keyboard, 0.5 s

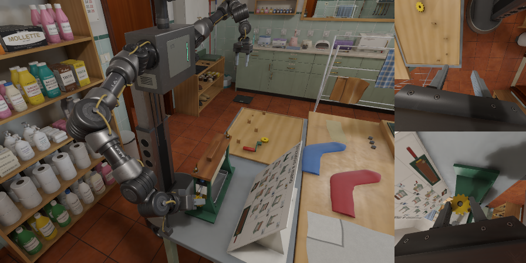R -18 652 509, 60 62 51, -80 50 34, 42. L 271 382 1347, 0 100 0, -79 0 61, 54. Base. Camera 1614, -1 55 83, 100 3 0

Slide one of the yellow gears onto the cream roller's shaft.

R> d8 w19 x6
